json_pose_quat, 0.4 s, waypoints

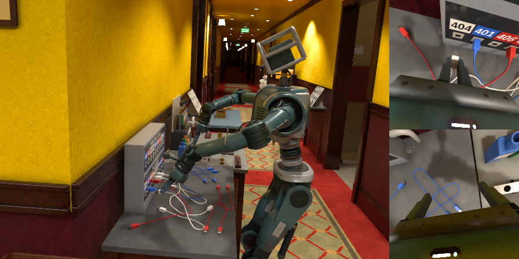R 458 -266 158, 34 0 -94, 1 -100 1, 110. L 526 345 95, 58 -1 -81, -2 -100 0, 15. Base. Camera 287 1739 645, 8 -98 -20, -99 -9 4
{"right": {"position": [0.458, -0.266, 0.158], "rotation": [0.003, 0.985, 0.005, 0.171], "gripper": 0.110}, "left": {"position": [0.526, 0.345, 0.095], "rotation": [0.003, 0.952, -0.010, 0.306], "gripper": 0.015}, "base": [0.000, 0.000, 0.000]}

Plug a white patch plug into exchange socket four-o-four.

{"left": {"position": [0.544, 0.344, 0.085], "rotation": [0.001, 0.952, -0.006, 0.307], "gripper": 0.000}}
